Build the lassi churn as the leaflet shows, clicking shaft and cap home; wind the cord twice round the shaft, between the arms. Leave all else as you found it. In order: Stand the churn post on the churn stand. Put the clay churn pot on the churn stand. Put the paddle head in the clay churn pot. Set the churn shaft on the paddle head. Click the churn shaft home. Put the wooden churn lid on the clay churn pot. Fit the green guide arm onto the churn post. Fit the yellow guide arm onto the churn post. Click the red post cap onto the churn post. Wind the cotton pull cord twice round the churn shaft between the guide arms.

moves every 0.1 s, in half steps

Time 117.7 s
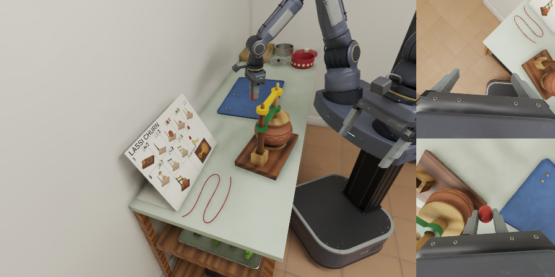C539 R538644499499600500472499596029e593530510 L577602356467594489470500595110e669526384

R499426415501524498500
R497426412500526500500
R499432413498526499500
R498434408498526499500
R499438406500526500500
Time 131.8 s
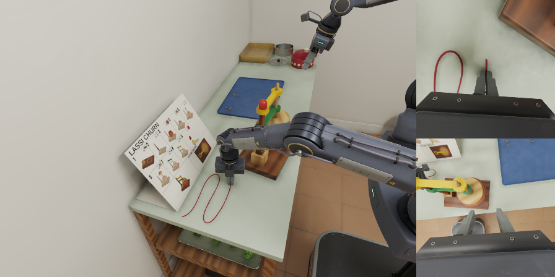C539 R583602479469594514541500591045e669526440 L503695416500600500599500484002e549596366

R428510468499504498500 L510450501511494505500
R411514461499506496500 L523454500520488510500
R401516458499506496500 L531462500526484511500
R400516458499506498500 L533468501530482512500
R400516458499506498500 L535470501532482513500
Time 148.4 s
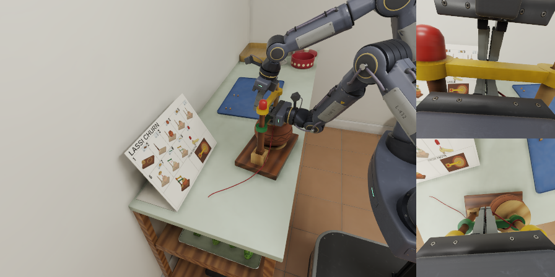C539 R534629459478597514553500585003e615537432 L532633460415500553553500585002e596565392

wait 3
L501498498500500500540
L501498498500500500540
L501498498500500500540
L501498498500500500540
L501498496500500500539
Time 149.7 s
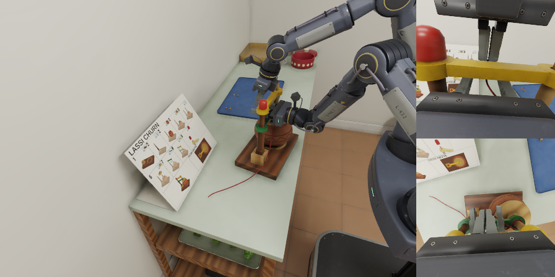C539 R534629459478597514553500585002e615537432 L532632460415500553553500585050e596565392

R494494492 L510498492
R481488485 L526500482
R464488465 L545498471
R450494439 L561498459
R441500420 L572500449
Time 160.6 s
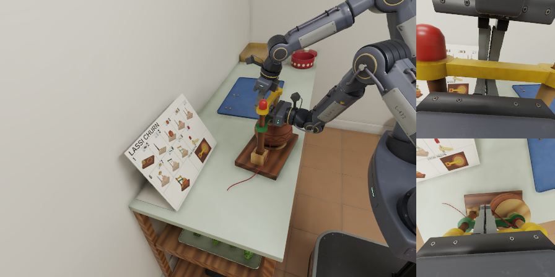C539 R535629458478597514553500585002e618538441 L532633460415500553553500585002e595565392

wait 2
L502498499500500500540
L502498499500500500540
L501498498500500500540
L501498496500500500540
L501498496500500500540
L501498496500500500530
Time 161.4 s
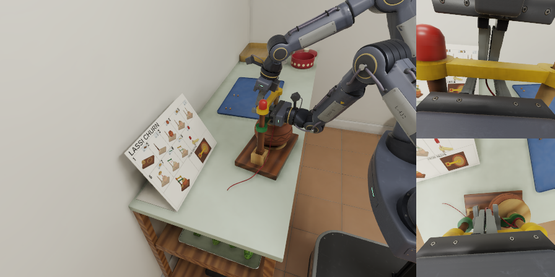C539 R535629458478597514553500585002e618538441 L532633460415500553553500585042e595565392

L501498498
hold
R491496493 L510498492
R474492489 L526498482
R465498501 L545498471
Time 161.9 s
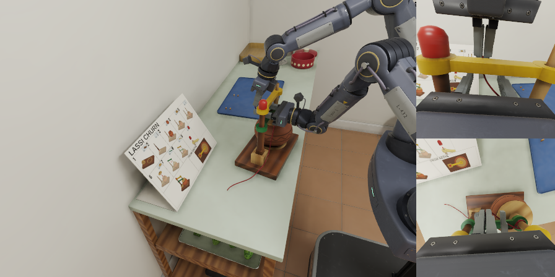C539 R532628457478597514553500585002e616539440 L535633458415500553553500585050e596564392

R467516528 L561500459
R479534554 L573500452
R494540567 L579500447
R505538564 L578496441
R511530551 L574492435
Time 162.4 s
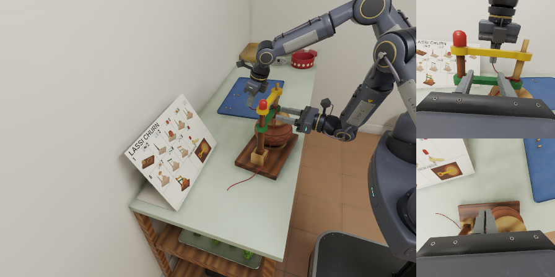C539 R529637472478597513553500585002e610546446 L555633445416500554554500584050e605558390

R510520532 L567490431
R505508514 L563490430
L551492441
L539492455
L522494471
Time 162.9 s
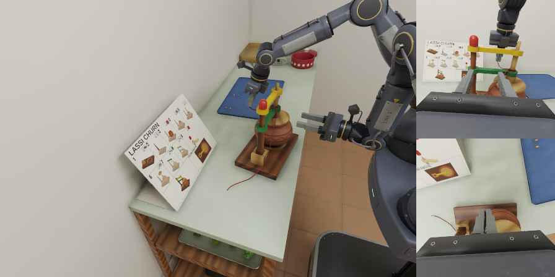C539 R529639475478597514553500585002e610548449 L568631430416500554554500584050e613553388

L510496486
hold
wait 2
R501498496500500500540
R501498496500500500540
R501498498502500501540
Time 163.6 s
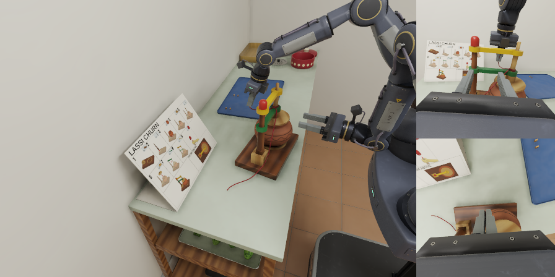C539 R529639475478597514553500585006e610548449 L569630430415500553553500585050e613553388

R501496498502500501540
R501496498500500500532
hold
hold
hold
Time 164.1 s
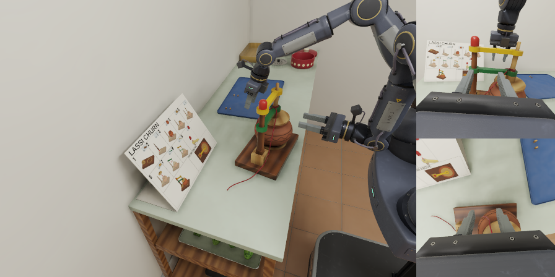C539 R529639475478597514553500585045e610548449 L569630430415500553553500585050e613553388

R505488495
R512468495
R518444495
R525422492
R538410490
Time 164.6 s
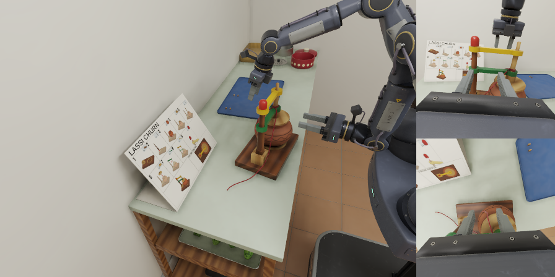C539 R532629475478597514553500585045e616543447 L569630430415500553553500585050e613553388

R553410488
R570426488
R584440488
R593454492
R598464500
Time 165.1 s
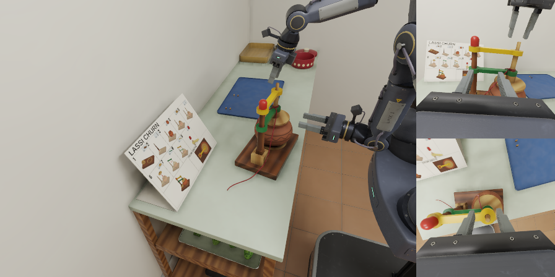C539 R551611472478596514553500585045e637531445 L569630430415500553553500585050e613553388

R599470510
R596476520
R582484520
R564490516
R539494509
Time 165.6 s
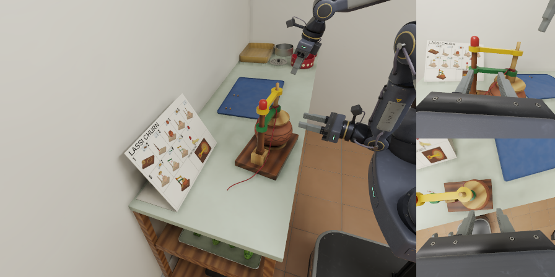C539 R575605477478597514553500585045e657527444 L569630430415500553553500585050e613553388

R518496503
hold
hold
hold
hold
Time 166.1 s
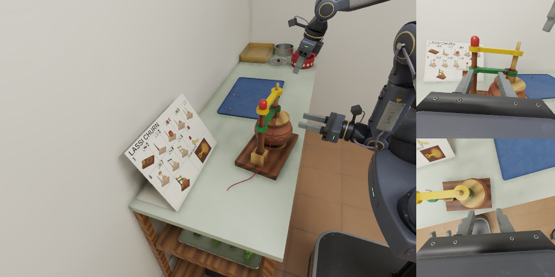C539 R576605478478597514553500585045e659526444 L569630430415500553553500585050e613553388

hold
hold
hold
hold
hold
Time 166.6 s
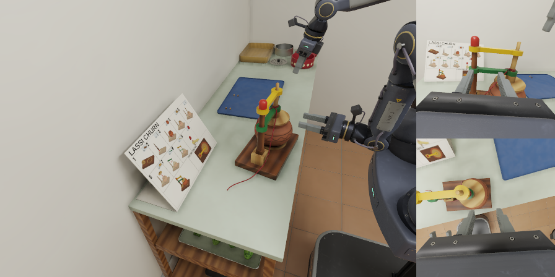C539 R576605478478597514553500585045e659527444 L569630430415500553553500585050e613553388

done
